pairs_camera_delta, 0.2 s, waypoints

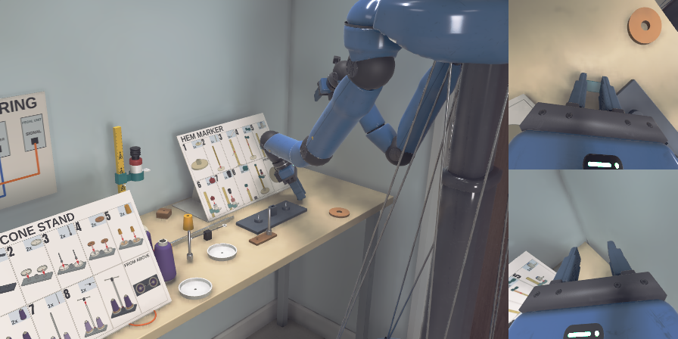R 260 -269 2068, -17 24 96, 98 -6 19, 52. L 166 87 1997, 49 83 27, -8 36 -93, 26. Base. Camera 822, 1 -93 -36

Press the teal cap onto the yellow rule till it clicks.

R: position x=+0 y=+0 z=+0 | L: position x=-14 y=-20 z=-15 rotation rx=+0.1 ry=-4.8 rz=-1.8 grip=-26 | base forward=+0 left=+0 turn_left=+0.0
